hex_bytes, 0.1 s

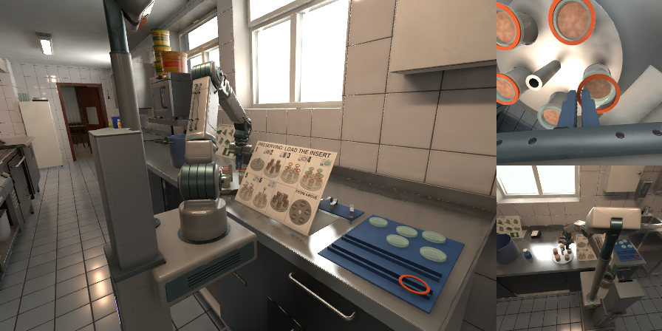R -57 307 1158, -12 99 2, 97 12 -23, 6. Base. Camera 429, -1 25 97, 100 3 0

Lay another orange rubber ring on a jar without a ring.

80180482A83C8177FEF37800800800
